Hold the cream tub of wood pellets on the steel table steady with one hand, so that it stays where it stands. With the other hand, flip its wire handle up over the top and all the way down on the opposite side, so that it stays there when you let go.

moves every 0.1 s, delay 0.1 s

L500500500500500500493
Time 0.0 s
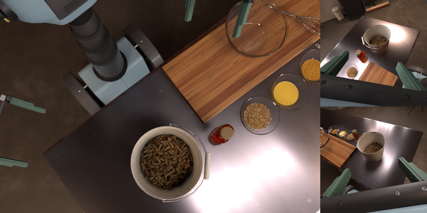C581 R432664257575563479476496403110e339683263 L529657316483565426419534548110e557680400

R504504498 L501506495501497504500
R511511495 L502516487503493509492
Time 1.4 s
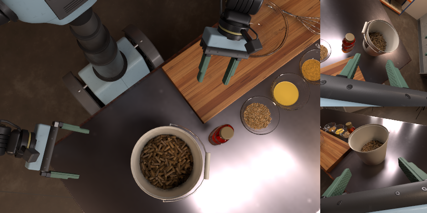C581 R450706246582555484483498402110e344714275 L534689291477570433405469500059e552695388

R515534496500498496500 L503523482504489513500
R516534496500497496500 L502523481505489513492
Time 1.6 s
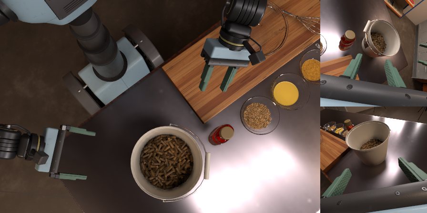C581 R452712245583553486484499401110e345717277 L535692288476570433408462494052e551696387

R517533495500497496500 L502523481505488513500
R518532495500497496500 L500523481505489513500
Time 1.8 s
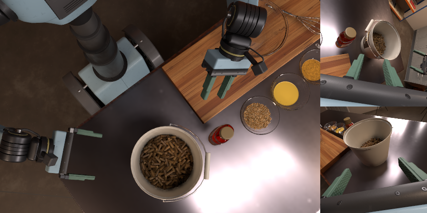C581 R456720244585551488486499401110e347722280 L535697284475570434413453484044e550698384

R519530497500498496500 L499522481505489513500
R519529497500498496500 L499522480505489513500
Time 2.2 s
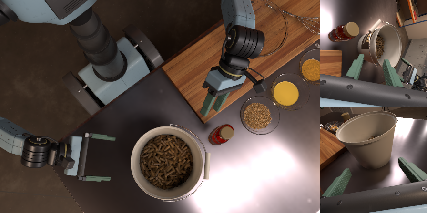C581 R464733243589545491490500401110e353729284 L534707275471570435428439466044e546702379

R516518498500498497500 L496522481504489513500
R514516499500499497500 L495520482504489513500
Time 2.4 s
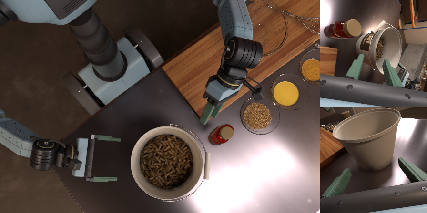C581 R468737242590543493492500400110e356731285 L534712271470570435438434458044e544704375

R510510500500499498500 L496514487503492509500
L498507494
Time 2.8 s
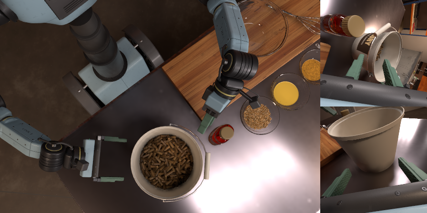C581 R472741242591541494493500400110e360733285 L532717266468569434449429451044e541706371

hold
hold
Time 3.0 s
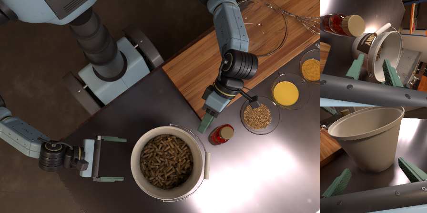C581 R471741242591541494493500400110e360733285 L532717266468569435450429450044e541706371

hold
R512506500 L500500500
R523511500
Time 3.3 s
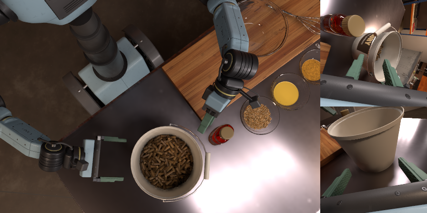C581 R471741242591541494493500400110e360733285 L532717266468569435450429450044e541706371

R524511500
R519509500
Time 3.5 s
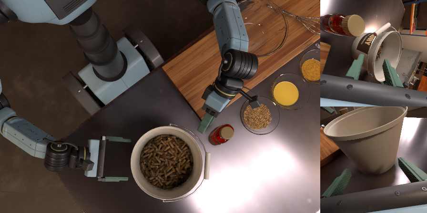C581 R476743242591541494493500400110e364734285 L532717266468569435450429450044e541706371

R514507500
R511505500
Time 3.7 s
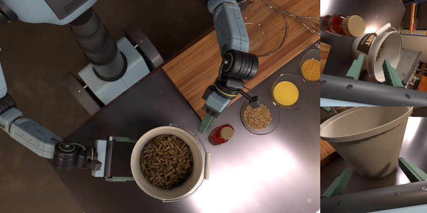C581 R481745242591541494493500400110e368735285 L532717266468569435450429450044e541706371

R507503500
hold
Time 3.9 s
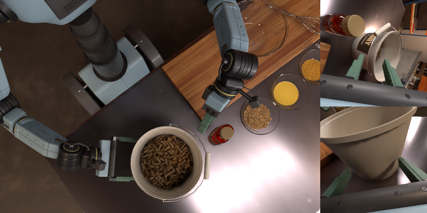C581 R484747242591541494493500400110e371736285 L532717266468569435450429451044e541706371

hold
R499499500500500500486
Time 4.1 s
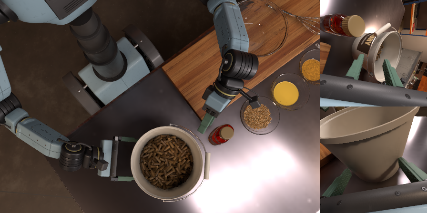C581 R484747242591541494493500400110e371736285 L532717266468569435450429451044e541706371

hold
R500500500
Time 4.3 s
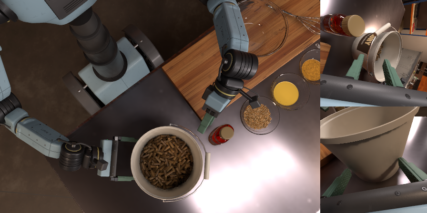C581 R484747242591541494493500400097e371736285 L532717266468569435450429451044e541706371

hold
hold
hold
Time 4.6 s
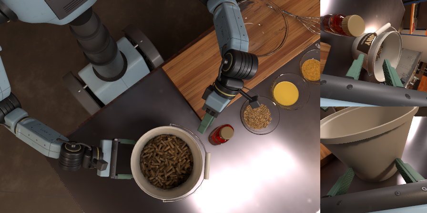C581 R484747242591541494493500400096e371736285 L532717266468569435450429451044e541706371

R501500500500500500488 L494512492
L488523485
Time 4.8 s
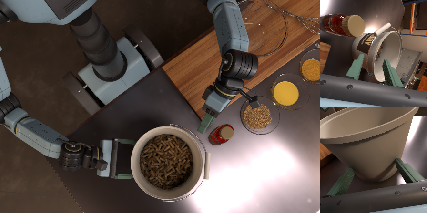C581 R484747242591541494493500400094e371736285 L532717266468568434450429451044e541706371

L485527480
L488522479
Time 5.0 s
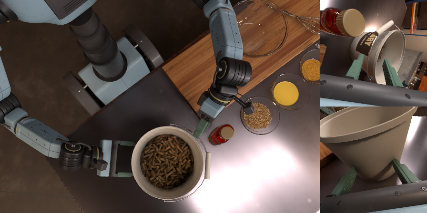C581 R484747242591541494493500400084e371736285 L529724262468569435450429451044e538708369

L490515484500500497500
L494506489500500494500
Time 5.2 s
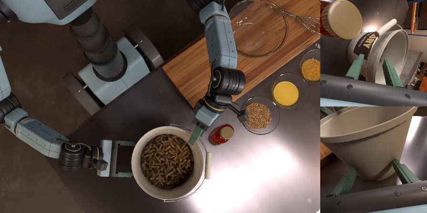C581 R484747242591541494493500400084e371736285 L526728257468569435449430450044e536709366

L497494495496500490500e498502499
L498486499491501487500
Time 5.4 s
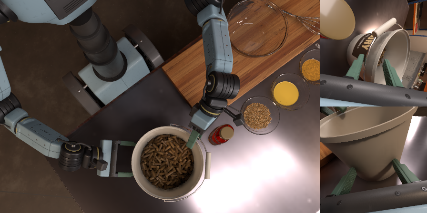C581 R484747242591541494493500400084e371736285 L525728255474570433443433452045e534710364

L497482502489502486500
R501500500500500499497 L495482502488503486500
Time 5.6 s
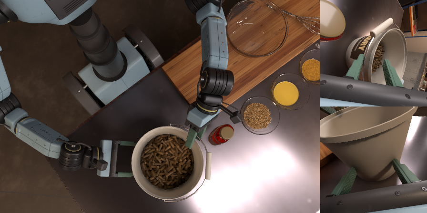C581 R484747242591541494493500400084e371736285 L524724256480566428436436459044e535711367

L493483501488505487500
L491485501488506487500
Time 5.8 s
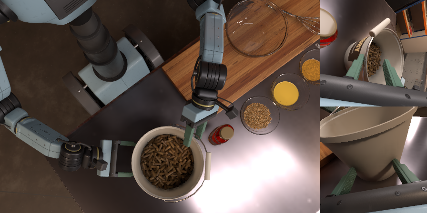C581 R484747242591540494493500400082e371736285 L523720256484561422428439467045e536712369

L491486502488507487500
L491488502489508488491
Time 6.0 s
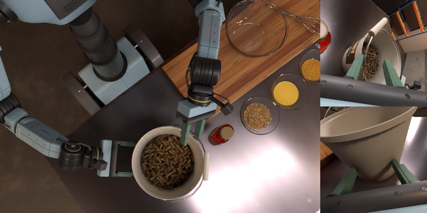C581 R484747242591540494493500400082e371736285 L521718256486557419422443473045e536712370

L491489502490509488500
L489491502491510488491
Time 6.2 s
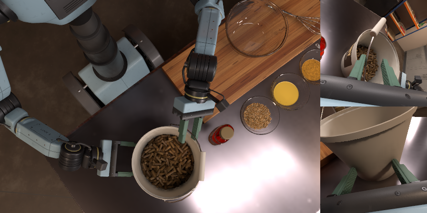C581 R484747242591540494493500400082e371736285 L519714257485550415414450486036e537713373

L488492502491511487500
L487493502492511487492
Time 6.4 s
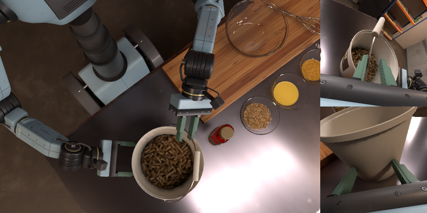C581 R484747242591540494493500400082e371736285 L517713257484547413410456493028e538713374

L486494502494512488500
L485495502495512488496
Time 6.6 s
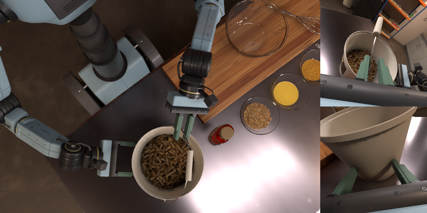C581 R484747242591540494493500400082e371736285 L513711258479543412406467506020e539712376

L486497501495512487500
R501500500500500500496 L486498501497513487500
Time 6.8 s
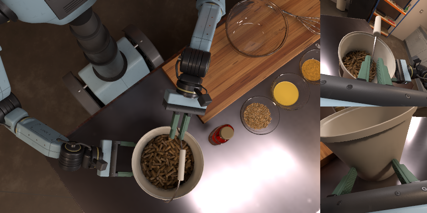C581 R484747242591540494493500400082e371736285 L510711258477542412404474513016e539712376

L486500501498513488500
L487501501499513488500
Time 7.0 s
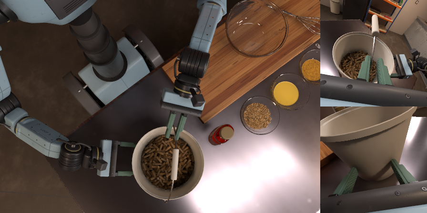C581 R484747242591540494493500400078e371736285 L507710259472543414404485523016e540710375

L487503501501513487500
L486503500502513486511
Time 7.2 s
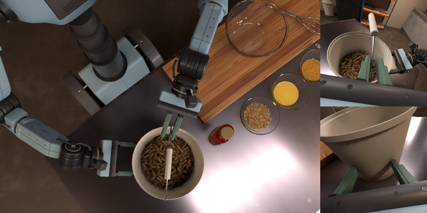C581 R484747242591540494493500400078e371736285 L504711259468545417406494533016e541708374

L485506500503513487500
L487507500504512487515
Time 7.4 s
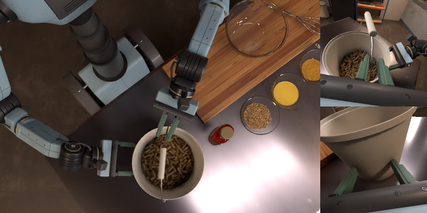C581 R484747242591540494493500400078e371736285 L501712259465550421409503542026e542705372

L489508499505511486500
L489509499506511486505
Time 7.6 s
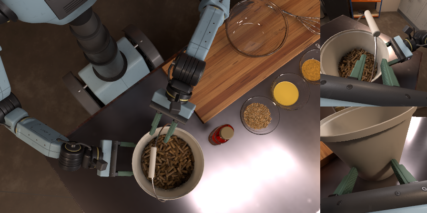C581 R484747242591540494493500400078e371736285 L498713259464556426414511550035e542702369

L489511498507510486500
L489513498508509486500
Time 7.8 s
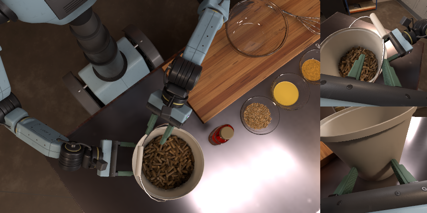C581 R484747242591540494493500400078e371736285 L496715259464563431420517558040e541699366

L490515498508508486500
L490517499509507486500
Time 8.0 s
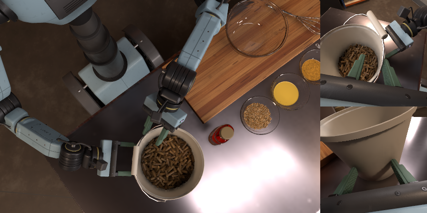C581 R484747242591540494493500400078e371736285 L492719258468573439428523565040e539695359

L491518500510506486500
L493518500510505485500
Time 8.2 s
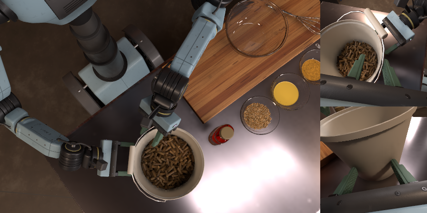C581 R484747242591540494493500400078e371736285 L490723258474580446434525571040e536692355

L495519501509504485500
L497519501509502485508
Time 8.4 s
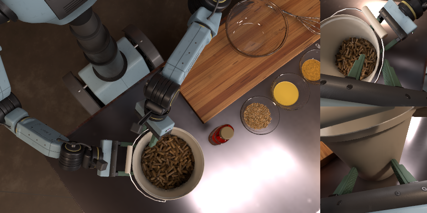C581 R484747242591540494493500400078e371736285 L489728259482586453439528575040e533690350

L499517502507501484500
L499514502504501485500
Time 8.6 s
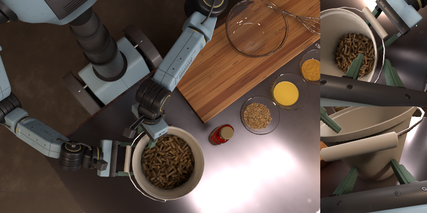C581 R484747242591540494493500400078e371736285 L489732259492590458444531577048e530688347

L499508502501500491500
L500503501
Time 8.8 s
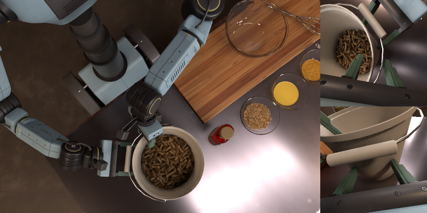C581 R484747242591540494493500400078e371736285 L489733259499591459446534577048e529687345

hold
hold
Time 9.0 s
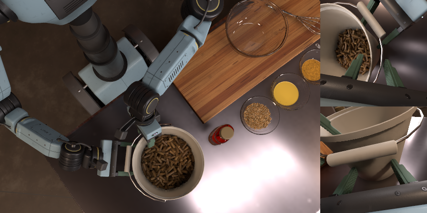C581 R484747242591540494493500400078e371736285 L489734259499591459446535577048e529687345

R491496501500500500532 L499490505
R481491501 L499478510500500500539
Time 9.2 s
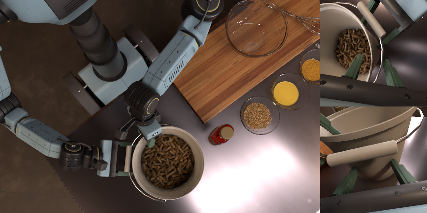C581 R482746242591540494493500400080e370736285 L489732260499591459446534577048e529687346

R472486502 L500466514
R468482502 L500459516500500500540
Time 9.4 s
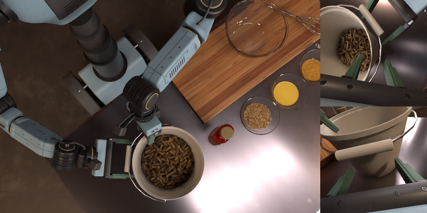C581 R478744242591540493493500400102e367735285 L489727262499591459446535577055e530685346

R467478502e470490501 L500455516501500500540
R468475502e472488501 L500455515501500500534
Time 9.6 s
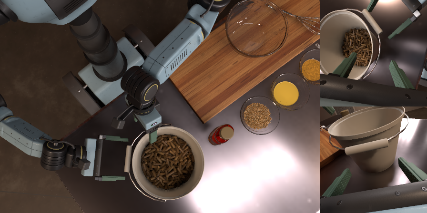C581 R471740242591540493493500400110e360733286 L489718266499591459446535577084e533681347

R473476501e476487499 L500460513
R480479501e482488498 L500467510
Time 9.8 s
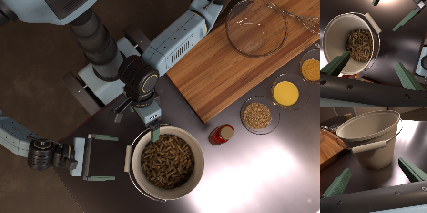C581 R464734243591540493493500400110e354731286 L489708269500591459446534577110e535676348

R489488501e490493499 L500481505
Re497497499
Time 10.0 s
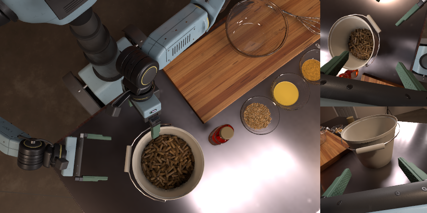C581 R460730243591540493493500400110e350728286 L489701271500591459446534577110e535672349

hold
L500501500
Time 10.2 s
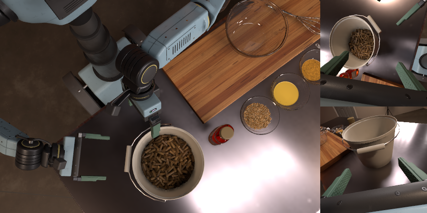C581 R460730243591540494493500400110e349727286 L489701271500591459446534577110e535671349

hold
hold
